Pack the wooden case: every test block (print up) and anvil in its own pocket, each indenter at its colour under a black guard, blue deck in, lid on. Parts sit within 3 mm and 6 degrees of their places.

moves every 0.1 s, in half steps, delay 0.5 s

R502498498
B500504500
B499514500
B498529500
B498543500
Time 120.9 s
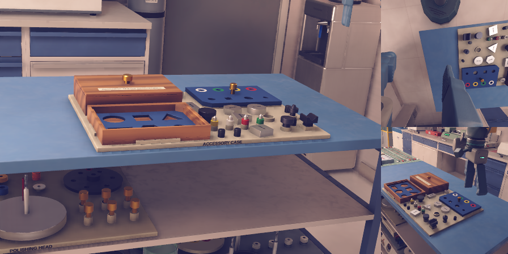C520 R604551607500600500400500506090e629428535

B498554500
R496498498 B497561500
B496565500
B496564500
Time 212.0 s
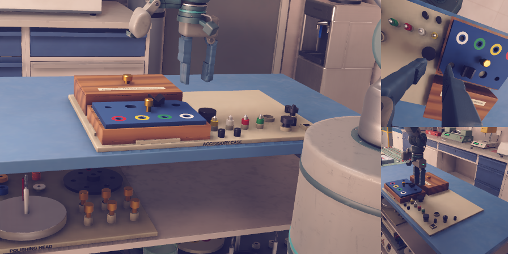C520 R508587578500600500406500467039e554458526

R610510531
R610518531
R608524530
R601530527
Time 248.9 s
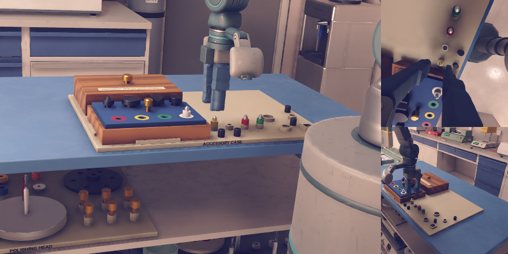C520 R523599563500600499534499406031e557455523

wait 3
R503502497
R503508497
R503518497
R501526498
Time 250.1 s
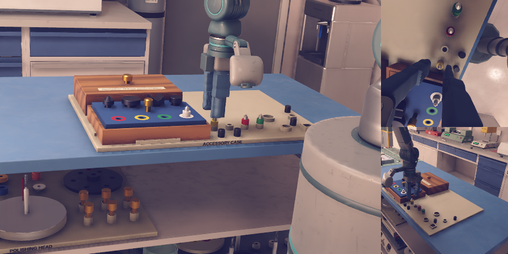C520 R523603562500600500534500406031e555457525

hold
hold
R501498498500500500481
hold
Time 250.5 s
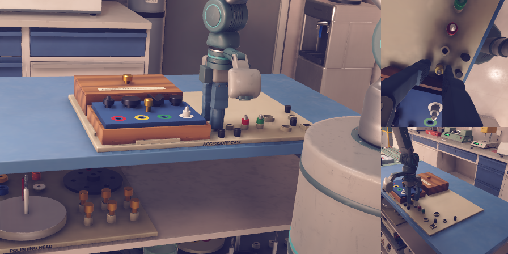C520 R523609563501600499534499406031e552461529

hold
hold
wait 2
R503490499502500501494
R503476499
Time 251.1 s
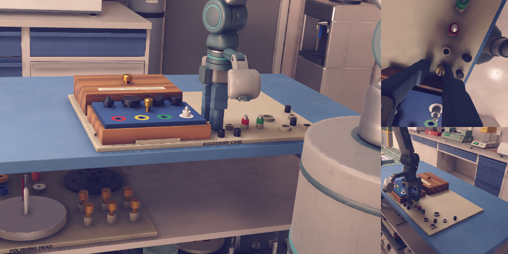C520 R523609563501600499534499406029e552461529

R501454498
R501434498
R496430494500498500500
R488436492500494500500
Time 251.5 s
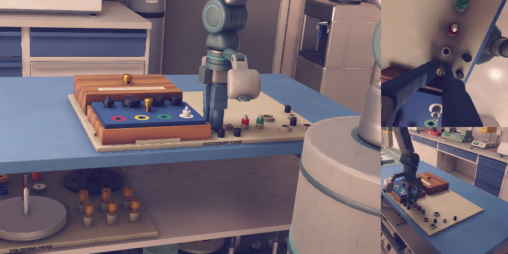C520 R523609563500600499534499406016e552461529

R470448483498488499500
R448458474498480499500
R425466466500472500500
R411474460500466500500
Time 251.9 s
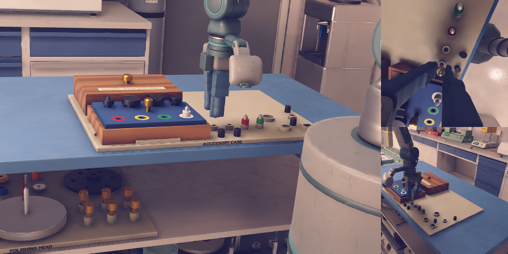C520 R522600563500600500534500406016e555456525

R404484455500464500500
R404492454499464502500
R409500456501466503500
R418508461500468503500
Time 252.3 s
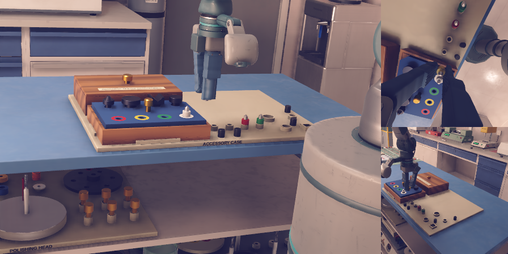C520 R515590560501600500543500410016e557452518

R434518468499474501500
R456528479499484501500
R478532488500492503500
R493528495501496502500
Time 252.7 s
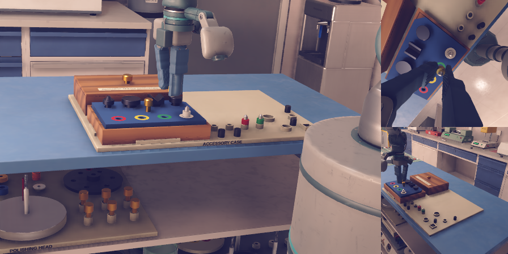C520 R495588551501600500564499423016e549454513

R500520497
R502516499
R502510499
R502504499
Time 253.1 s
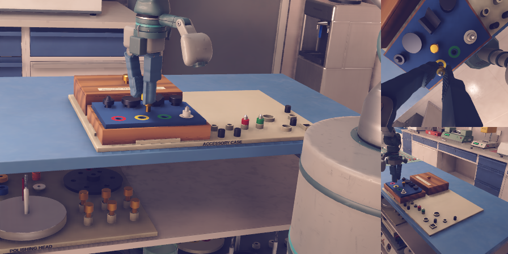C520 R483593546501600500575499434016e540459511

hold
hold
hold
hold
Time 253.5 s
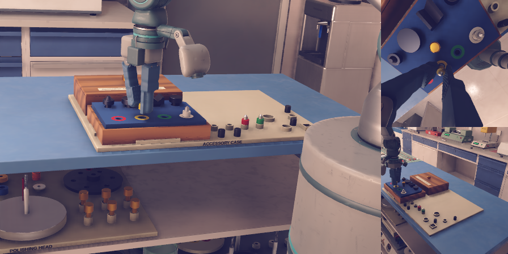C520 R482597546501600500576500435016e537462512

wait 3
R502500496
R502506496
R503510497
R502510499
R502508499
hold
hold
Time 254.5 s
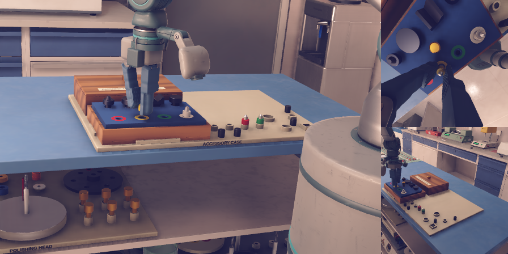C520 R482598546501600500576500435016e536462513

hold
R502498499500500500515
R502498499
hold
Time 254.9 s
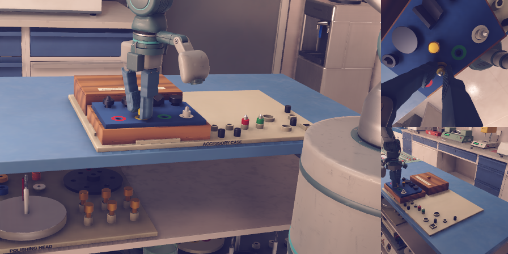C520 R482600546501600500576500435016e535463513

hold
hold
hold
R503494497
R505482496
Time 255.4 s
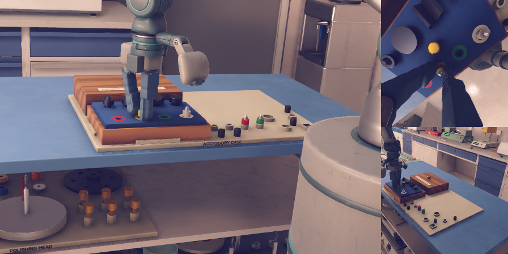C520 R482601546501600500576500435017e535464513

R508468494
R516458497500504500500
R525454505500508500500
R544460517500516500500
R562470525500524500500
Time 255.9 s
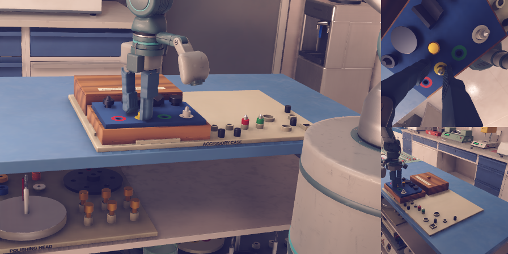C520 R482600546501600500576500435032e535464513

R583484532500532500500
R593492536500536500500
R597496537500536500500
R597498537500536500500
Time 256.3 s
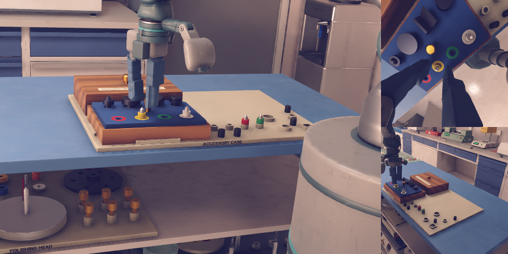C520 R486592546500600500574500432032e540459511

R598500537501536498500
R598500539501538498500
R597506538501538498500
R597516538500536500500
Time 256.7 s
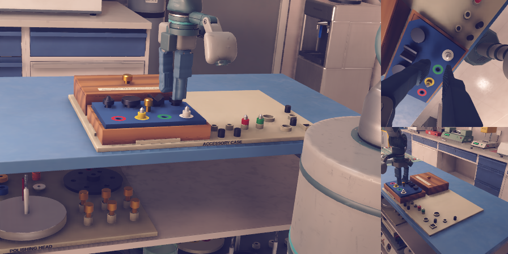C520 R502590553500600500557500418031e549454513

R588524534501532498500
R577530530500528498500
R553530520500520498500
R535530511500514498500
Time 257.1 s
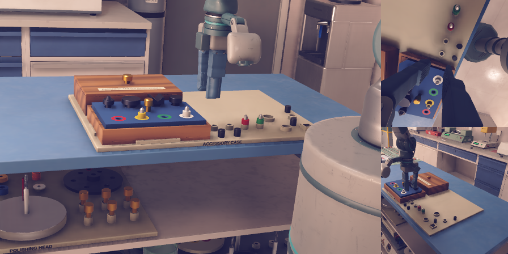C520 R521590561500600500534500406032e559450517

R518524504
R508518501
R502508498502500500500
hold
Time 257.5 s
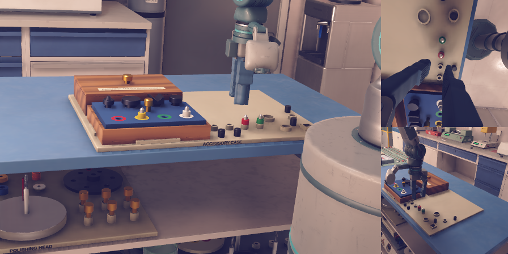C520 R538596568500600499512499401032e566451523

hold
hold
hold
hold
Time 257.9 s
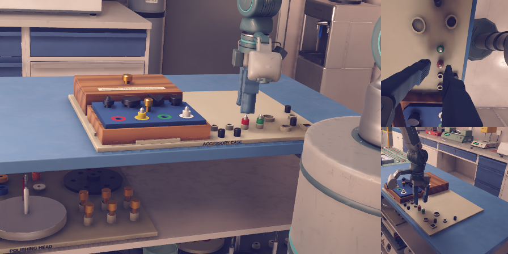C520 R541601569501600499508499400032e565454528

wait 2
R502502500
R502508500
R502518498
R502526498
R502532496
R502532500
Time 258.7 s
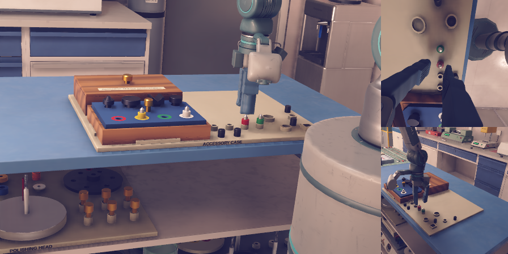C520 R541601569500600500508500400031e565454528

R502520500
R502508504
hold
hold
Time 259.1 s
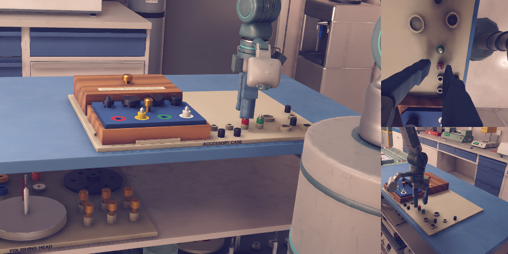C520 R541604569500600500508500400031e564456531

hold
R502498498500500500481
hold
hold
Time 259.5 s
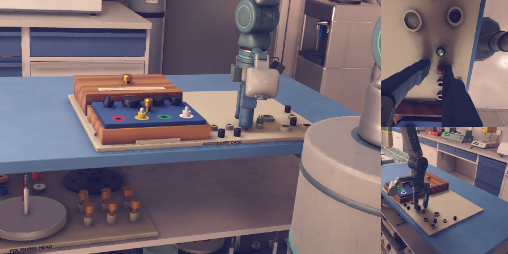C520 R541609570500600500508500400032e562459534

hold
hold
hold
R502492498500500500494
R502484498
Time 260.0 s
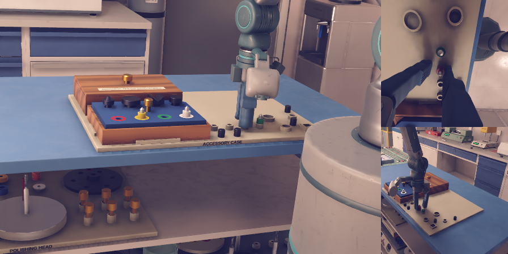C520 R541609570500600500508500400020e562459534

R500474500
R500464500
R496456496500504500500
R487450491500510500500
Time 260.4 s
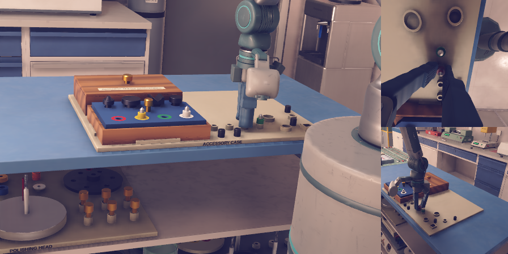C520 R541609570500600500508500400016e562459534

R467448486500520500500
R443452477500534500500
R422460469500548500500
R406466464500556502500
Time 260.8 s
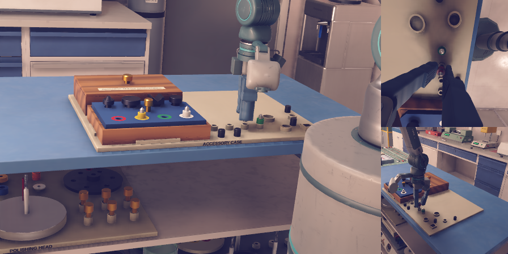C520 R541604570500600500508500400016e564457531

R399472461498560502500
R396478459499562502500
R397484460499564503500
R396490459501564502500
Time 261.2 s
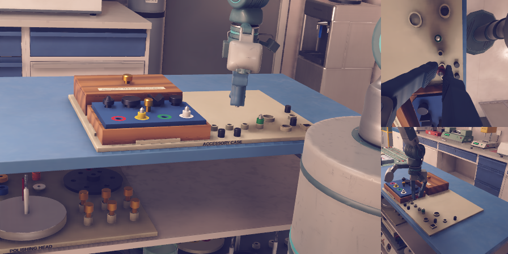C520 R533595567501600500490500401016e564452524

R396494459499564503500
R395498460500564503500
R396498462500564503500
R397498460499564502500
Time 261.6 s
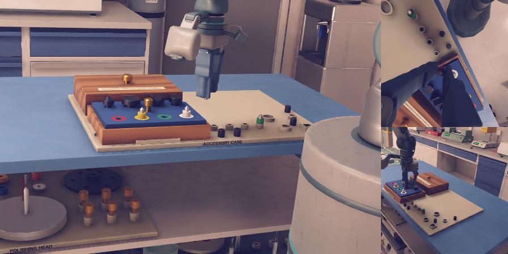C520 R512590559501600500449500414016e556452518

R402500461499560502500
R411504465501554503500
R429512471501542503500
R453522479500528502500
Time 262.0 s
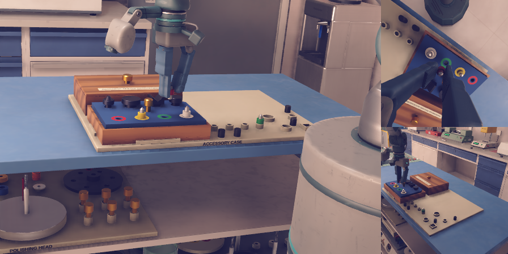C520 R491589552501600500417501445016e546456514

R477526490500516502500
R492524497
R500520498
R502516498
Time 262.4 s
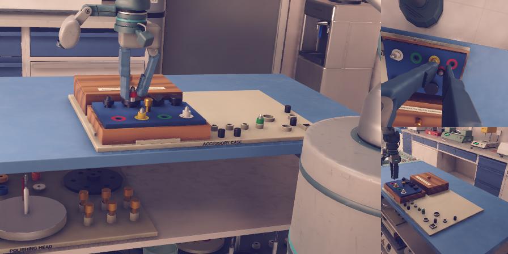C520 R471590545501600500402501482016e535462511

R502512498
hold
hold
hold
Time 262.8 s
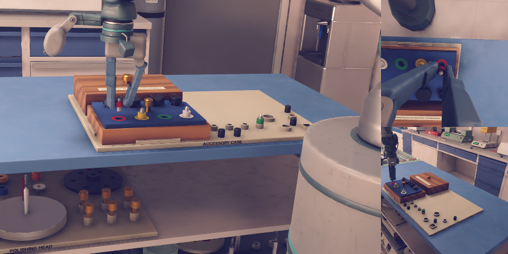C520 R466595543500600500400500492016e530467511

hold
hold
hold
R502498496
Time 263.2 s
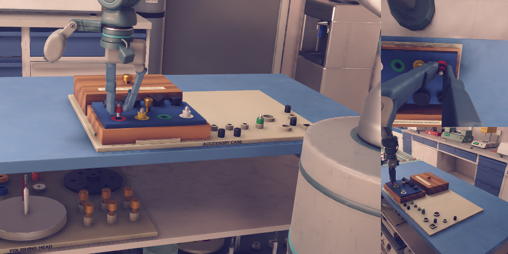C520 R466598543500600500400500492016e529468511

hold
R502504496
R502510498
R502512498
R502508498500500502500
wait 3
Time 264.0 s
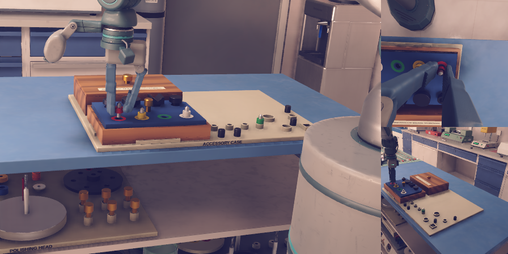C520 R467599543500600500400500492016e529469511

R502496498500500500511
hold
hold
hold
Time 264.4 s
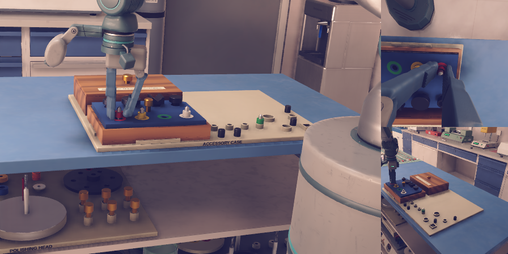C520 R467601543499600500400499492016e528469512

hold
hold
R500492498
R496484496
R494474496
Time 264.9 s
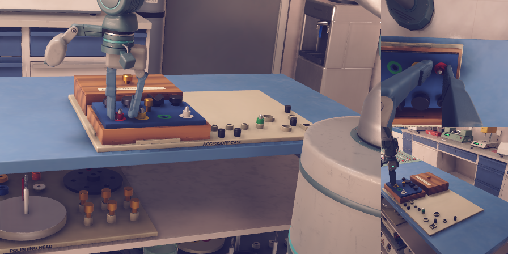C520 R467600543499600500400499492027e528469512

R498468498
R506462500500502500500
R518456505500506500500
R535456513500512500500
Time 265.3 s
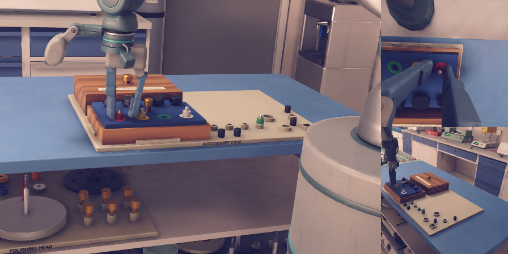C520 R466600543499600499400499492027e528469512

R559466522500520500500
R581478531500528498500
R596488538500534498500
R602494541500536500500
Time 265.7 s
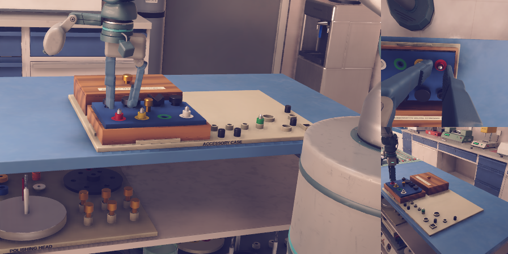C520 R466594543499600500400499493027e530467511

R606498542500536500500
R605498542500536498500
R603498542501536498500
R603498541501538497500
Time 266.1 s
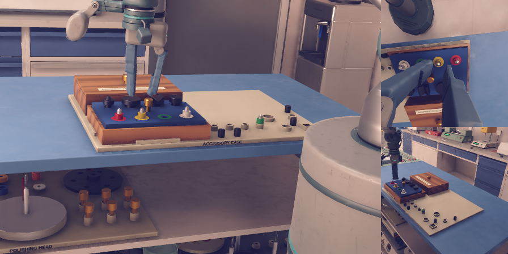C520 R479588548500600500400500508027e538460511

R604498541501538497500
R606500543499536498500
R607506543502536499500
R605514542502538499500
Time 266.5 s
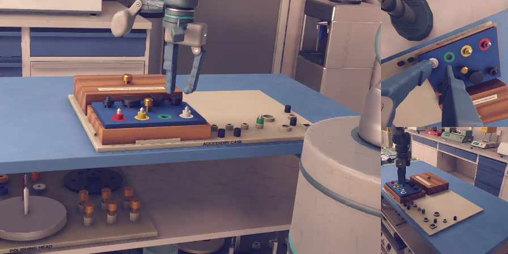C520 R500588557499600499406499534027e549455515

R604522540502538499500
R599526539500534497500
R591532537500530497500
R571532529501524499500
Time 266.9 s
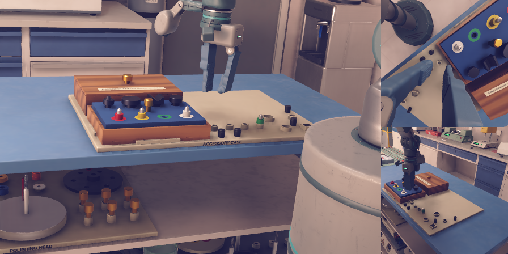C520 R520588566499600499418500557027e559451519

R549532520501518498500
R527526508
R512522501501504498500
R503512500
